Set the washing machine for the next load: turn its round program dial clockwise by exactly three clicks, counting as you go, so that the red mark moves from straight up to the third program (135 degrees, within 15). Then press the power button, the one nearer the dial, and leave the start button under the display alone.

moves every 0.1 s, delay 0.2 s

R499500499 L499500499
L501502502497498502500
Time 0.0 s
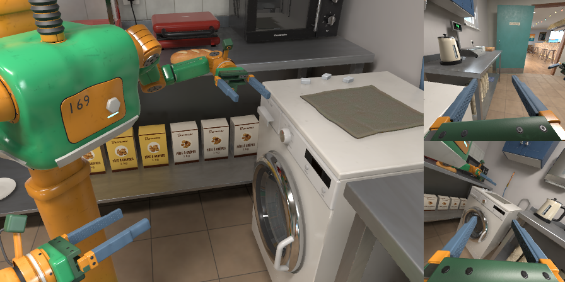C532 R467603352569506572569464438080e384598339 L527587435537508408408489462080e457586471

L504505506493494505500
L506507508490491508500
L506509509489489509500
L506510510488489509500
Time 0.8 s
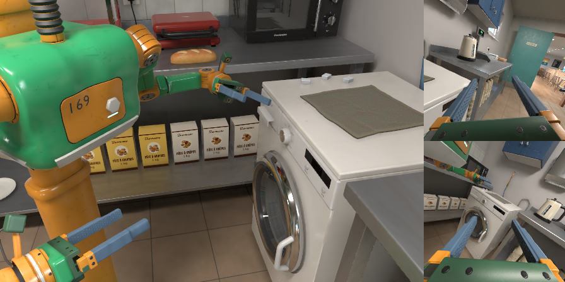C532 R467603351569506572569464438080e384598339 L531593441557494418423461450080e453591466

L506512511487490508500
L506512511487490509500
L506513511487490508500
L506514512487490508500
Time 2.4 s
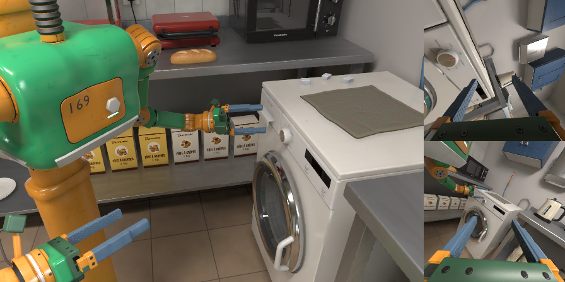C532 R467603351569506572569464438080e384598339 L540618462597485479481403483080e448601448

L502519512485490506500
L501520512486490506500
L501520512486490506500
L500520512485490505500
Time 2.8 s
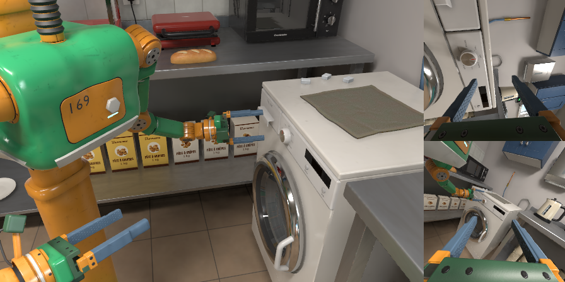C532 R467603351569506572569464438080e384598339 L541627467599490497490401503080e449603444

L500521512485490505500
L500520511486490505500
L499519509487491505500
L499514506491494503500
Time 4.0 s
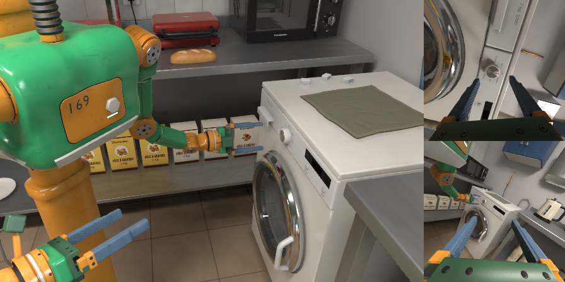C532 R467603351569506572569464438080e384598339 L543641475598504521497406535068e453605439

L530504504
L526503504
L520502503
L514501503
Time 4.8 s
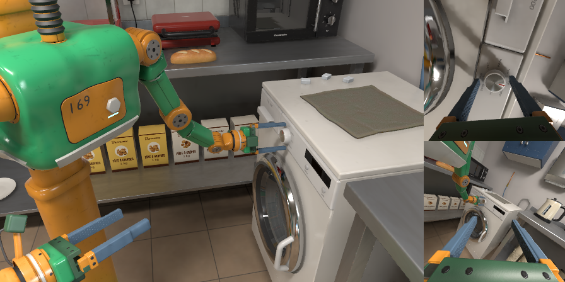C532 R467603351569506572569464438080e384598339 L562643478598505521498406534068e476602445

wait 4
L499499499500500500460
L499499499500500500460
L499500500500500500460
L499501500500500500490
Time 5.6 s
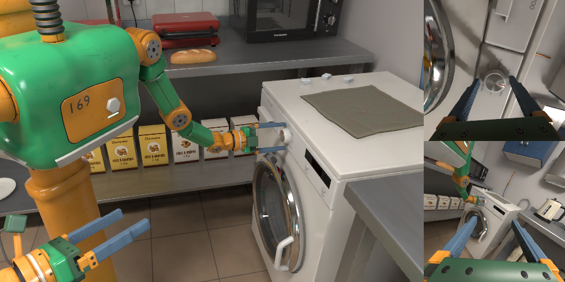C532 R467603351569506572569464438080e384598339 L562643478598506521498406535060e475602445

L499501500500500500490
L499501500500500500490
L499501500505500501500
L499501500523501505500
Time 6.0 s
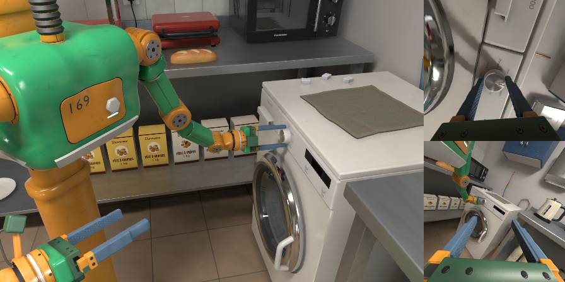C532 R467603351569506572569464438080e384598339 L562643478598505521498406534050e476602445

L499501500541502509500
L499501500549503512500
L499501500550503513500
L499501500550502513500
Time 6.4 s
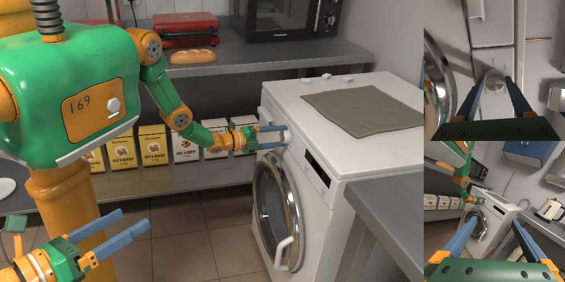C532 R467603352569506572569464438080e384598339 L562642478598504521506400493050e476602445

L499502500550502512500
L499502500550502512500
L499502500550502512500
L499502500550502512500
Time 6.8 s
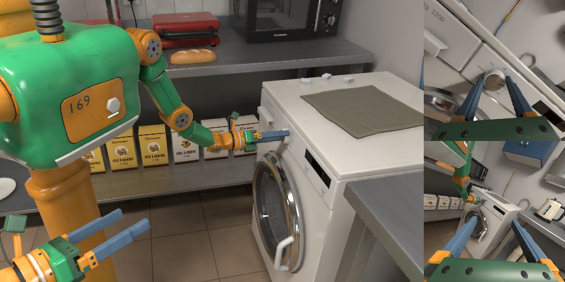C532 R467603351569506572569464438080e384598339 L562642478598505520518436426050e476602444

L499502500549502511500
L499502500549502511500
L499502501545503511500
L499502501527503507500
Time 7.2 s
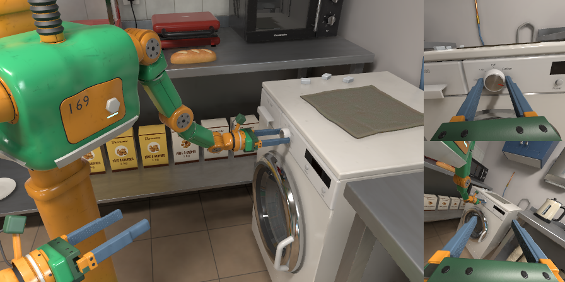C532 R467603351569506572569464437080e384598339 L562642478598505521521507403050e477603443

hold
hold
L499502501499501501530
hold
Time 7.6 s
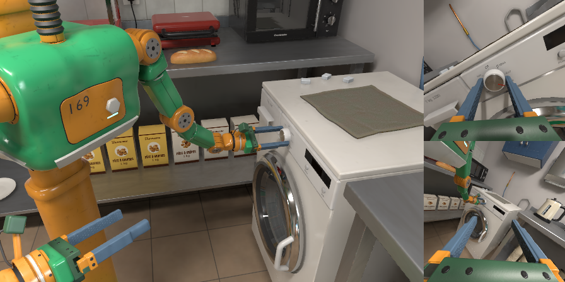C532 R467603351569506572569464437080e384598339 L562642478598505521518541411050e477603442

hold
hold
hold
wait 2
L496500499
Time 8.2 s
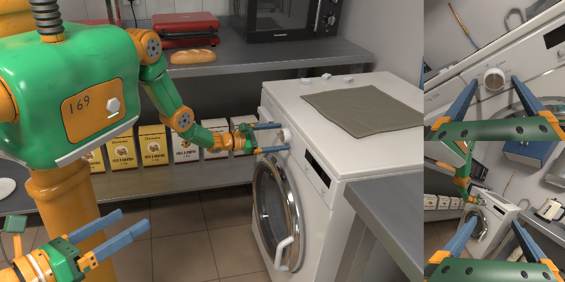C532 R467603351569506572569464438080e384598339 L561643478598505521517541410080e477603442

L491500498
L486500496500500500500
L481500494
L483500487500502500500
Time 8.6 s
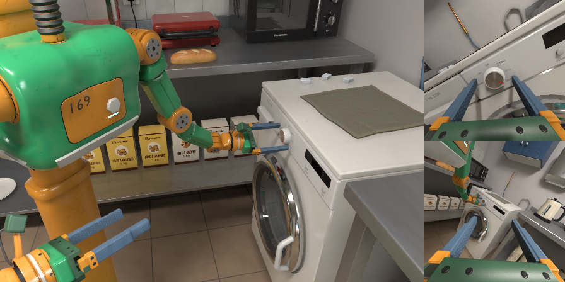C532 R467603351569506572569464438080e384598339 L560643478598506521517540410080e475603442

L489502478500505501500
L495505468500508502500
L498507459499511503500
L500508453499513503500
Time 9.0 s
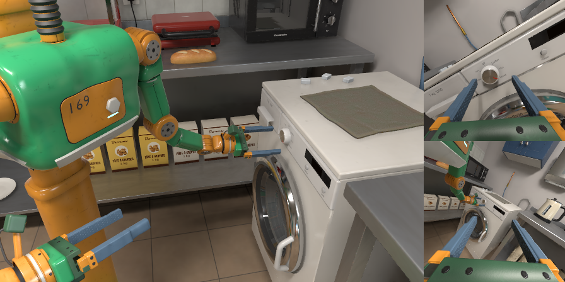C532 R467603351569506572569464438080e384598339 L553644472598507517513540409080e466606436

L503508450499514503500
L506508451499514503500e500501491
L508508453499513503500e504500493
L510507458499512503500e507499497
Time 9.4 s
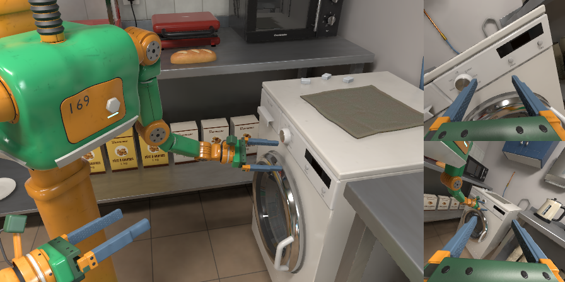C532 R467603351569506572569464438080e384598339 L554647452599512500495539408080e462606432

L511506464499511503500e511499499
L513505473499508502500
L515504482499505501500
L516502490
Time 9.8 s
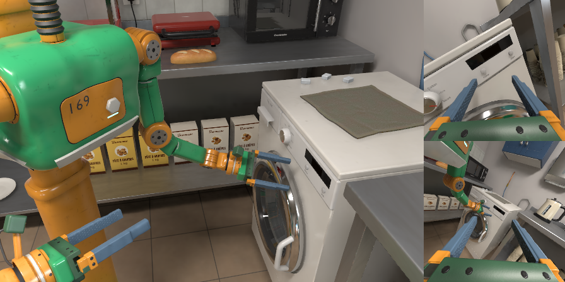C532 R467603351569506572569464437080e384598339 L558650434597516483478538410080e465606429

L515500498
L513500502
L510500503
L506500502
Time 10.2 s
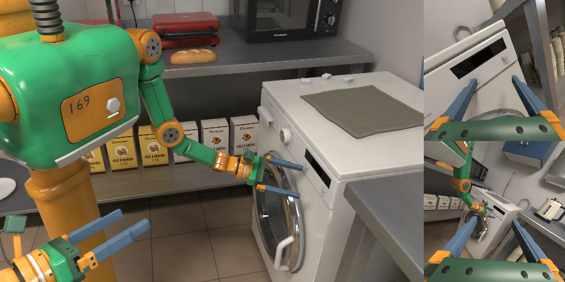C532 R467603351569506572569464437080e384598339 L565651429596516478474537411080e473605430

hold
hold
L501500501
L491500499
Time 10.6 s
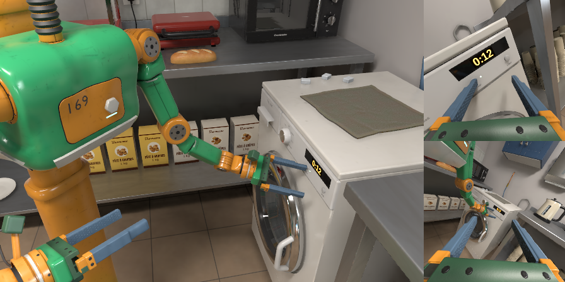C532 R466603351569506572569464437080e384598339 L567651429596517478474537411079e476604431

L478500497
L467498495
L463495494
L467494494500500500500
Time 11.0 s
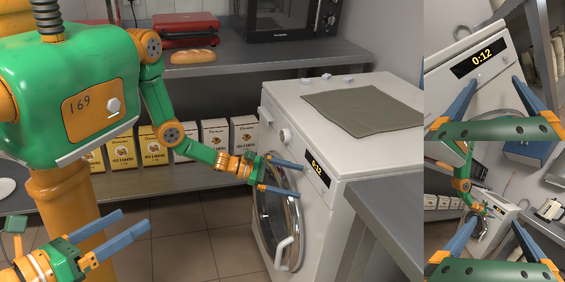C532 R467603351569506572569464438080e384598339 L563651429596517478474537411080e470606429

L475495495
L487498498
L496500500
hold
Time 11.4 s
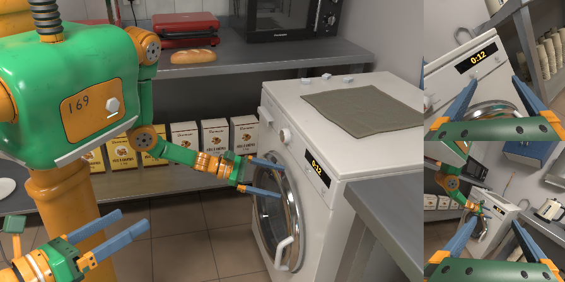C532 R467603351569506572569464438080e384598339 L549649426596517479474537411080e455606426

hold
hold
hold
hold
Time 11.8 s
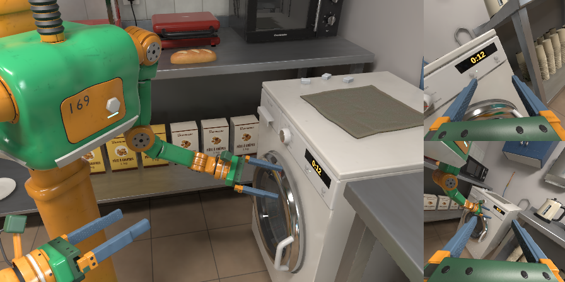C532 R467603351569506572569464438080e384598339 L548649426596517479474537411080e454606425

hold
hold
hold
hold
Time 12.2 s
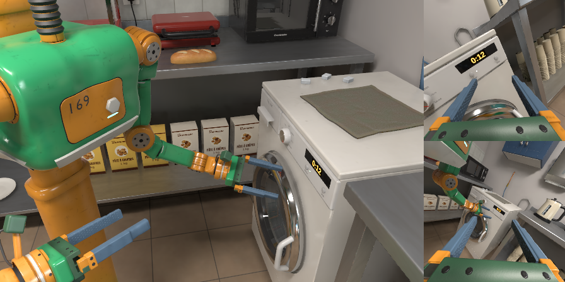C532 R467603351569506572569464438080e384598339 L548649426596517478474537411080e454606425

hold
hold
hold
hold
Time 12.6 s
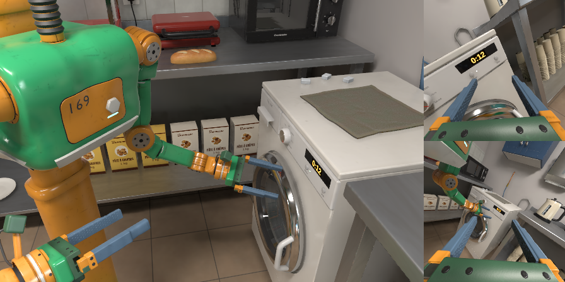C532 R467603351569506572569464438080e384598339 L548649426596517478474537411080e454606425

done
